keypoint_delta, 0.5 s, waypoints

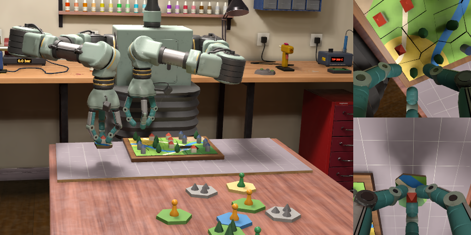R -200 464 1664, 0 100 0, -96 0 29, 13, tips 0 -15 146, 12 7 146, -12 7 145. L -99 464 1865, 1 100 0, 23 0 -97, 36, tips 0 26 147, 22 -13 146, -22 -13 147. Base. Camera 1299, 1 23 97, 100 -3 0

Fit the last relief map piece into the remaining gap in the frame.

R611496559480499493520499508t500508497i490492493m510494495 L670488475497500505499500496t500500500i500500500m500500500 B500500500
